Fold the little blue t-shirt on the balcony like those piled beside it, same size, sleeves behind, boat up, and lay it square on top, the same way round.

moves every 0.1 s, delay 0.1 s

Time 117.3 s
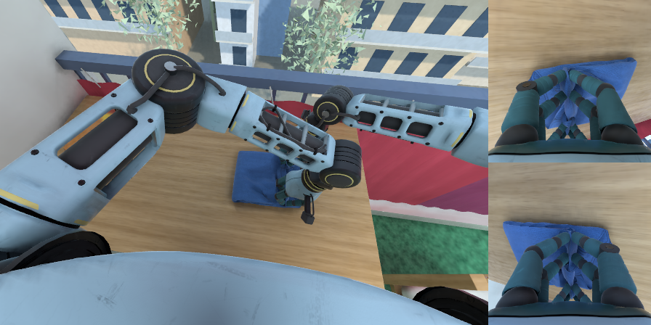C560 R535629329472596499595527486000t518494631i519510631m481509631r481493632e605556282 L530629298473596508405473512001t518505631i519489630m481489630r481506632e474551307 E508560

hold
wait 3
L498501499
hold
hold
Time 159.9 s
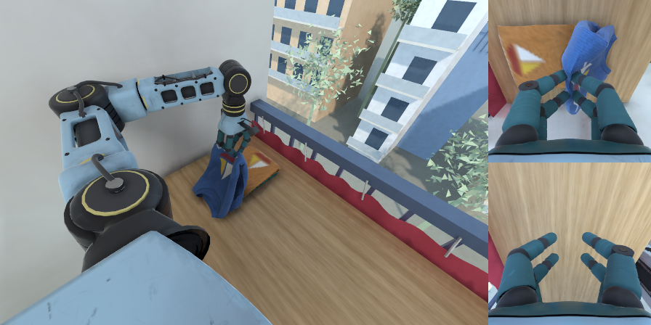C546 R602608230500600500430500429035t518474631i519526631m481526631r481474631e604550153 L493603364495600496426494433000t517506631i519490631m481492630r481509632e427553333 E550546

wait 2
L502501500499499501500
L504502502
L505504504499500501500
L506505505499500501500
L506505506
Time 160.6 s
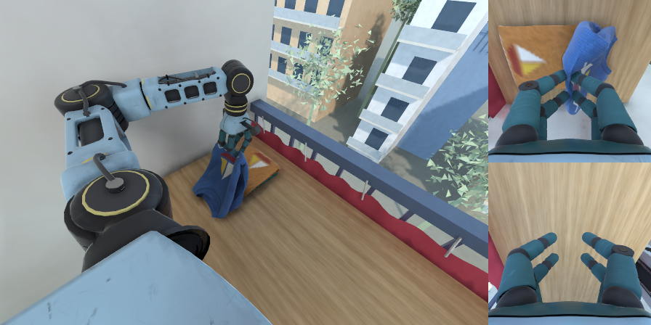C546 R602608230500600500430500429035t518474631i519526631m481526631r481474631e604550153 L494604365494600495427493433000t517506631i519490631m481492630r481509632e428553334 E550546

L507505506499500501500
L507506506
L508507506499500501500
L509507507
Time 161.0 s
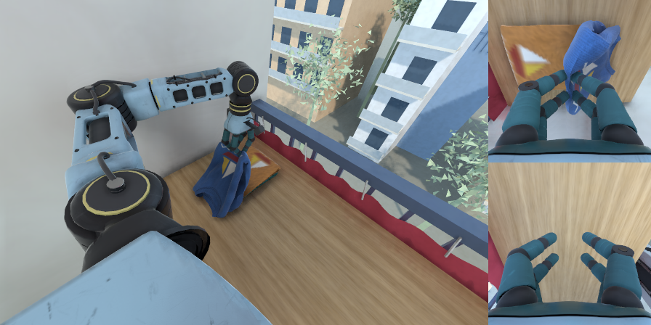C546 R602608230500600500430500429035t518474631i519526631m481526631r481474631e604550153 L497605367493600493427491433000t517506631i519490631m481493630r481509632e432554336 E550546

L509507508499500501500
L509508508499500502500
L509508508
L509509508499499501500
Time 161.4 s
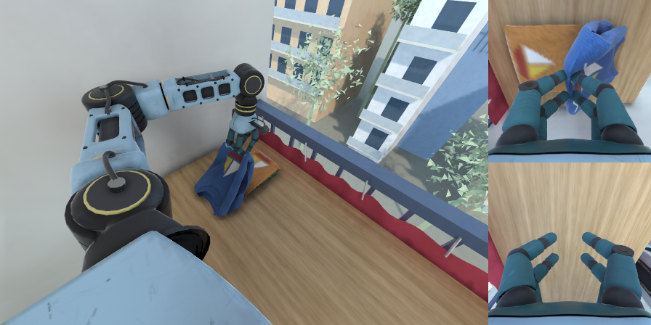C546 R602608230500600500430500429035t518474631i519526631m481526631r481474631e604550153 L500608370492599492427488433000t517506631i519490631m481493630r481509632e437555339 E550546

L509509508499499501500
L509509508
L510510507500500501500e516500507
L510511507500500501500
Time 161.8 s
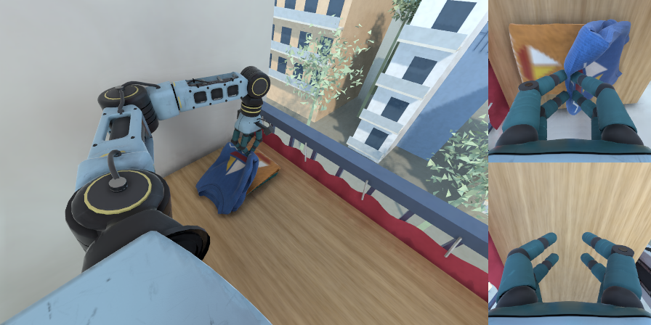C546 R602608230500600500430500429035t518474631i519526631m481526631r481474631e604550153 L503611373490599490427486433000t517506631i519490631m481493630r481509632e442557341 E550546

L509511508499500501500
L509511508499500501500
L509512507499500501500
L508513507500500501500
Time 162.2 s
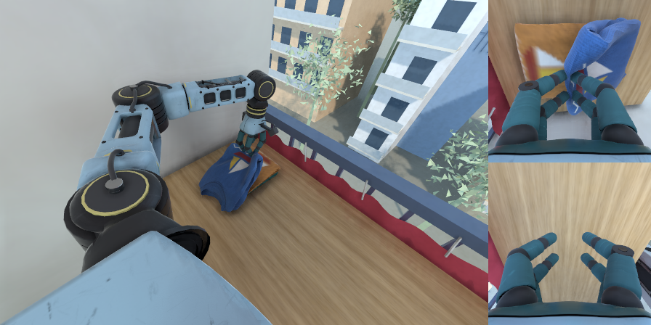C546 R602608230500600500430500429035t518474631i519526631m481526631r481474631e604550153 L507615376488599489427484433000t517506631i519490631m481493630r481509632e447557343 E550546

L508513507500500501500
L508512507500500501500
L509511507500500501500
L509510507499500501500
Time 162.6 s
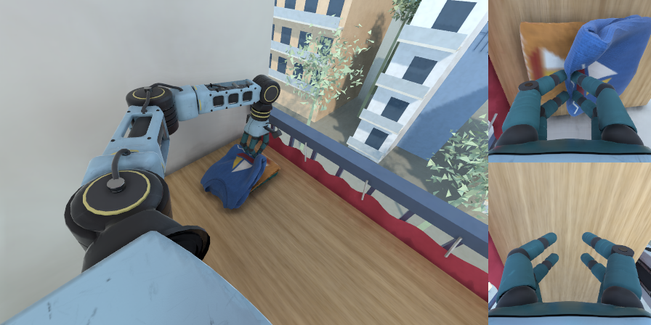C546 R602608230500600500430500429035t518474631i519526631m481526631r481474631e603550153 L510619379487598488428482433000t517506631i519490631m481493630r481509632e453559344 E550546

L509510507
L508509507499500501500
L508509507
L508508507499500501500
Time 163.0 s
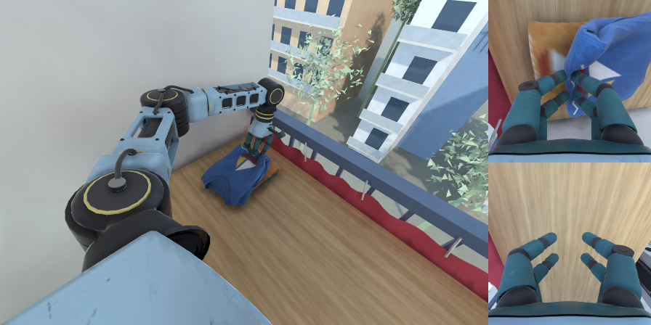C546 R602608230500600500430500429035t518474631i519526631m481526631r481474631e603550153 L513623382486598486428480434000t517506631i519490631m481493630r481509632e458561345 E550546

L508507507
L508506507499500502500
L508506507
L507505506
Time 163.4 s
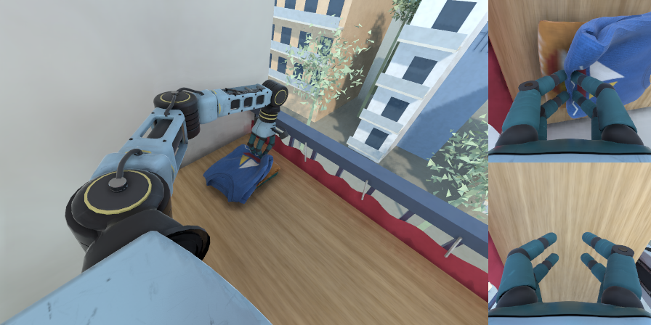C546 R602608230500600500430500429035t518474631i519526631m481526631r481474631e603550153 L516625385484597484428478434000t517506631i519490631m481493630r481509632e465562346 E550546

L506505506500500501500
L505504505
L505504504500500501500
L504503503
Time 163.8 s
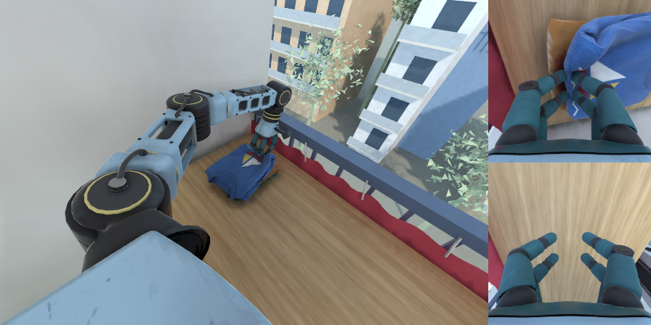C546 R602608230500600500430500429035t518474631i519526631m481526631r481474631e603550153 L518627387483597484428476434000t517506631i519490631m481493630r481509632e471563346 E550546

hold
hold
L499500499
hold
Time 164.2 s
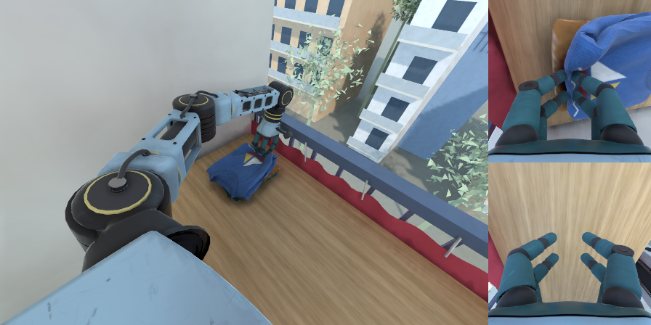C546 R602608230500600500430500429035t518474631i519526631m481526631r481474631e603550153 L519627388482597484428476434000t517506631i519490631m481493630r481509632e473563345 E550546

hold
L500500499
L501500498499501500500
L502499497499502500500
L502499496499503501500
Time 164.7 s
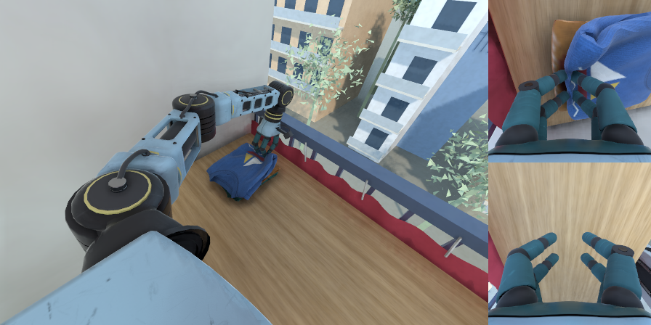C546 R602608230500600500430500429035t518474631i519526631m481526631r481474631e603550153 L519627388482597483428475435000t517506631i519490631m481493630r481509632e473563345 E550546

L502499497500503501500
L502499497500503501500m500533476
L503499497500503500500
L503499498499504500500
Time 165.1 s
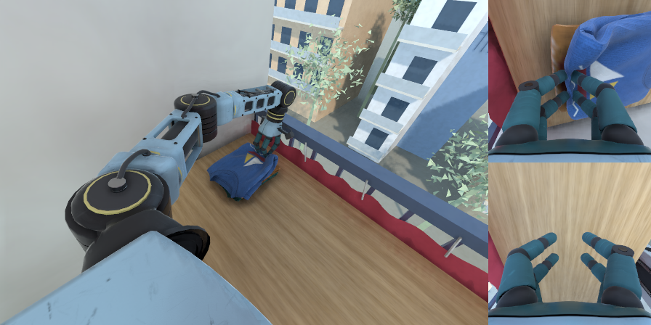C546 R602608230500600500430500429035t518474631i519526631m481526631r481474631e603550153 L520626387480597484426474438000t517506631i519490631m481493630r481509632e474563345 E550546

L503499498499504500500
L503500499499504501500
L503500500500504501500
L503501501500504501500
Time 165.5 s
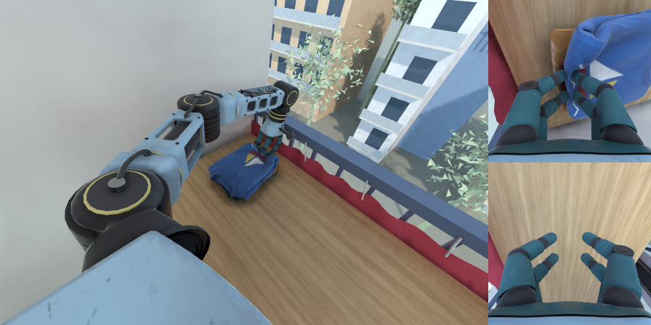C546 R602608230500600500430500429035t518474631i519526631m481526631r481474631e603550153 L522626387479596484423473442000t517506631i519490631m481493630r481509632e476563345 E550546

L503501501500503500500
L504502501500503500500
L503502502500503500500
L503502502500503501500
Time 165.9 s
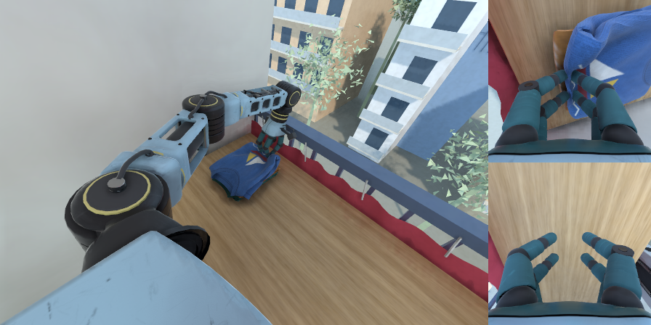C546 R602608230500600500430500429035t518474631i519526631m481526631r481474631e603550153 L523626388478596484421473445000t518506631i519490631m481493630r481509632e479563345 E550546

L503502502500503501500
L503502501
hold
L500501500500501500500
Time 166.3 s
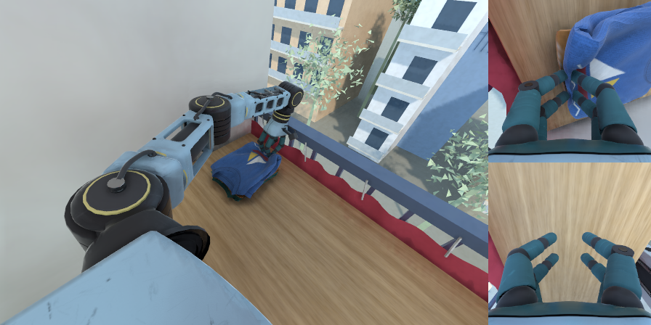C546 R602608230500600500430500429035t518474631i519526631m481526631r481474631e603550153 L524627388476596485419472448000t518506631i519490631m481493630r481509632e482564344 E550546

hold
hold
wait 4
L499501499
L499503500500499500500
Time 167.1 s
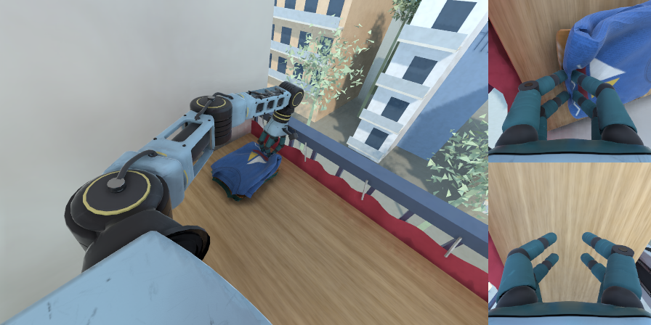C546 R602608230500600500430500429035t518474631i519526631m481526631r481474631e603550153 L524627389476596485419472448000t518506631i519490631m481493630r481509632e483564344 E550546

L499504500
L500504500499499501500
L500504500
L499504500500499501500
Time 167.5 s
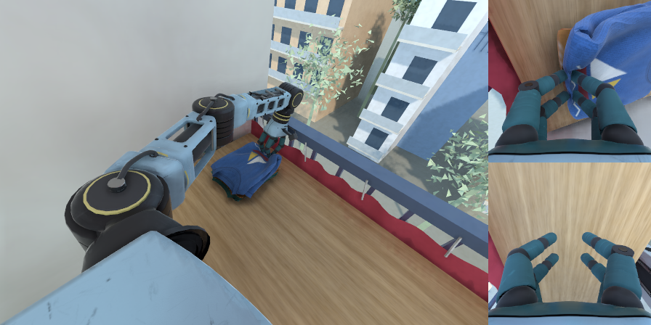C546 R602608230500600500430500429035t518474631i519526631m481526631r481474631e603550153 L524628389476596484420471448000t518506631i519490631m481493630r481509632e484564343 E550546

hold
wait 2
Lt501475484i500534477m500531478r500463473
L499501499500500499500t501488492i500520488m500517489r500478486
Lt501508498i500498498m500495499r500502497
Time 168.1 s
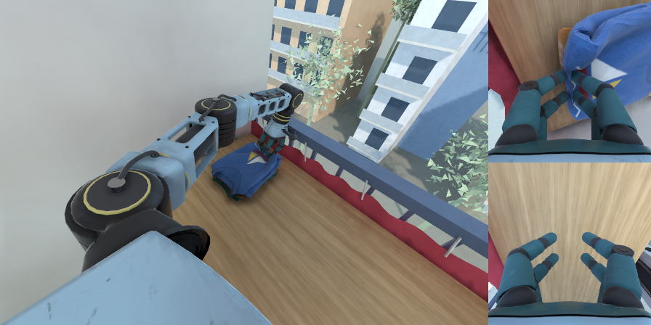C546 R602608230500600500430500429035t518474631i519526631m481526631r481474631e603550153 L524629389475596484420471447000t518506631i519490631m481493630r481509632e485565343 E550546

Lt501517500i500486501m500484502r500514499
L499500500500500499500t501518501i500483502m500482502r500516500
L499499500501500499500m500485502r500517500
Lt500504500i500494500m500494500r500508500
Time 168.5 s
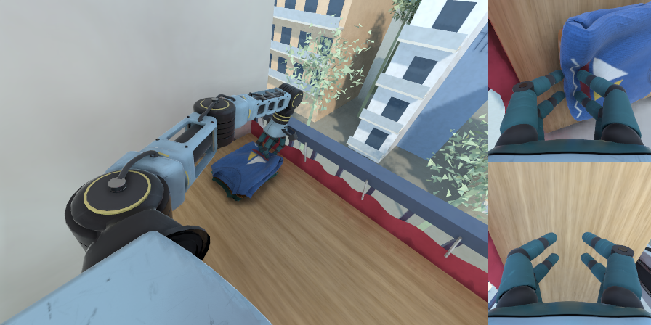C546 R602608230500600500430500429035t518474631i519526631m481526631r481474631e603550153 L524629389476596484420471447023t519521631i519481631m481481631r481519631e485565343 E550546

L499498499501500499500r500501500
L499498499t500499500
L499497499500500499500t500497499i500505499m500504499r500497499
L499497499500500499500t500499500i500500501m500501500r500499500
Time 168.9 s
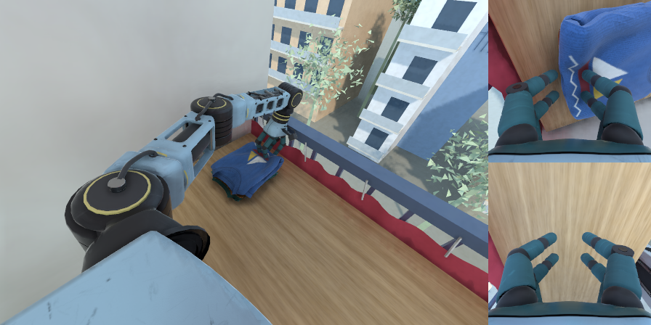C546 R602608230500600500430500429035t518474631i519526631m481526631r481474631e603550153 L524628389477596485420473447033t519525631i519476631m481475631r481525631e483564344 E550546

L499496499501500498500i500499500
L498495499502499497500m500499501
L498493499503499496500i500499500
L497490499503499495500
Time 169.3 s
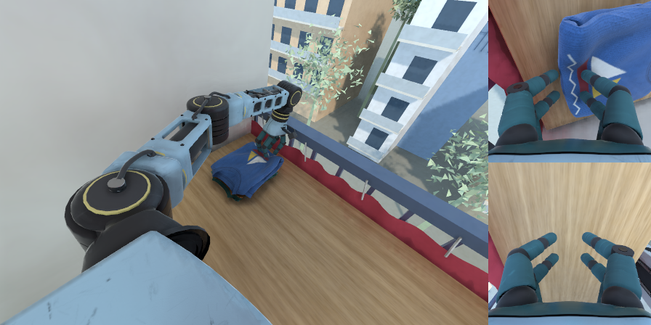C546 R602608230500600500430500429035t518474631i519526631m481526631r481474631e603550153 L524627389479597486419475446032t519524631i519476631m481476631r481524631e480564344 E550546

L497487499503499495500
L496485499503498494500e479490503
L496483498504498494500
L496483498504498495500
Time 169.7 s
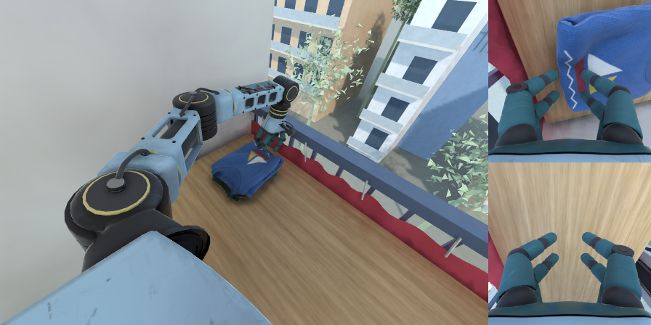C546 R602608230500600500430500429035t518474631i519526631m481526631r481474631e603550153 L524622389485598490419482444032t519524631i519475631m481476631r481524631e473562346 E550546

L495483498503499495500
L495484498503499495500
L493485497502498496500
L492486496502498497500
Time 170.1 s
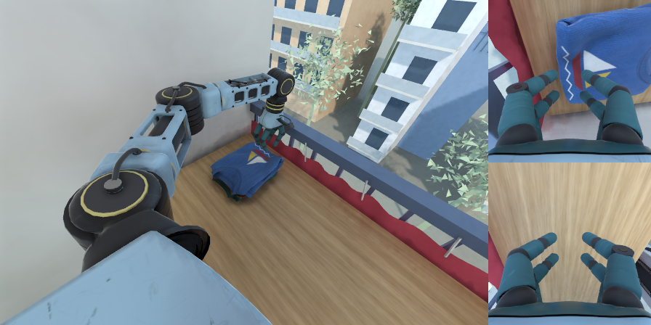C546 R602608230500600500430500429035t518474631i519526631m481526631r481474631e603550153 L522616389492600494419490442032t519524631i519475631m481476631r481524631e465559346 E550546

L490486496502498497500
L490487495502498497500
L489487495502498497500
L489488495502498497500
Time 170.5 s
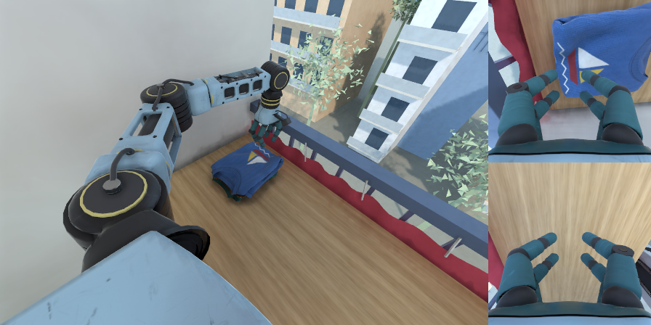C546 R602608230500600500430500429035t518474631i519526631m481526631r481474631e603550153 L519611388496600497420495440032t519524631i519475631m481476631r481524631e458557346 E550546

L489489495
L490490495501499498500
L492491495501499498500
L494495497
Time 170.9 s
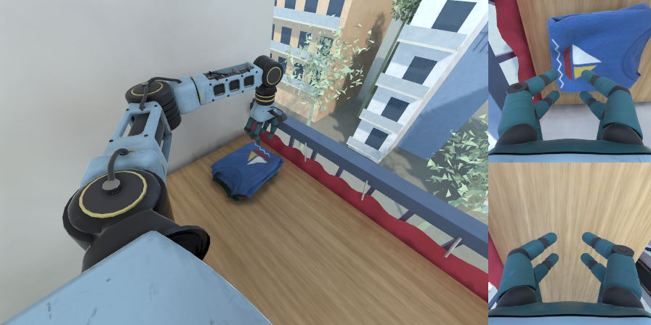C546 R602608230500600500430500429035t518474631i519526631m481526631r481474631e603550153 L516607386499600499421499438032t519524631i519475631m481476631r481524631e452556345 E550546

L497498498
hold
hold
L503501495
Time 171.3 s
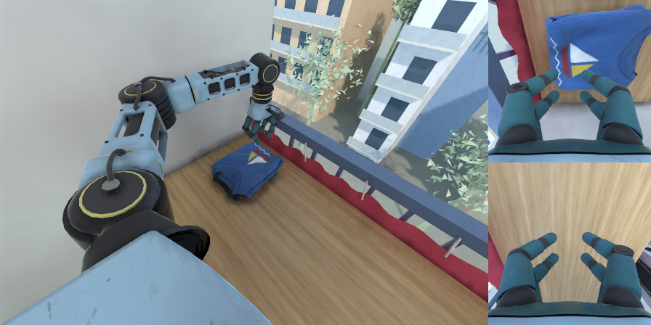C546 R602608230500600500430500429035t518474631i519526631m481526631r481474631e604550153 L515606386500600500422500438032t519524631i519475631m481476631r481524631e450556344 E550546

L506502490500499500500
L510503486
L512505485
L513507484500499500500
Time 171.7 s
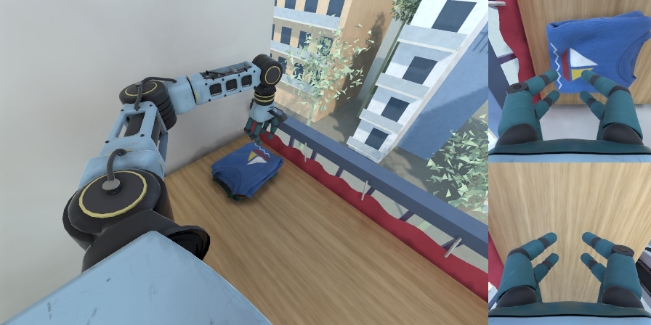C546 R602608230500600500430500429035t518474631i519526631m481526631r481474631e604550153 L517606383500600500422500437032t519524631i519475631m481476631r481524631e451556344 E550546

L513509484
L512510484500499500500
L511512485499499500500
L510513487499499500500
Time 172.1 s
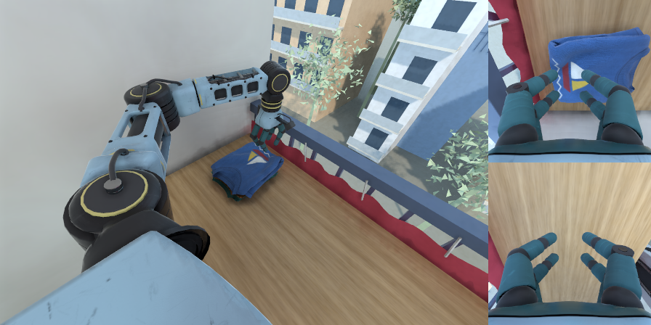C546 R602608230500600500430500429035t518474631i519526631m481526631r481474631e603550153 L522609378500600500423500436032t519524631i519475631m481476631r481524631e452557345 E550546

L508514489500499500500
L506515492500499500500
L504516493
L503516495e504500501
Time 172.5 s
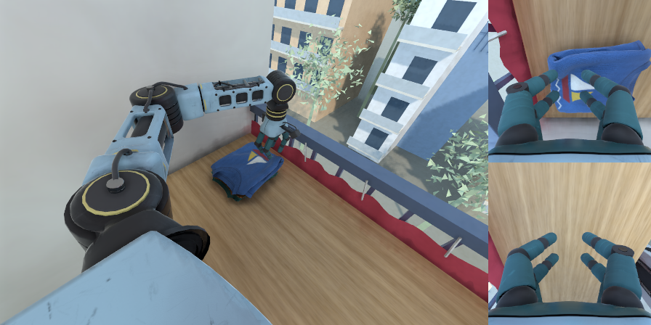C546 R602608230500600500430500429035t518474631i519526631m481526631r481474631e603550153 L525613374500600500424500435032t519524631i519476631m481476631r481524631e454559345 E550546

L502516496
L501516498
L500515498
L499510499
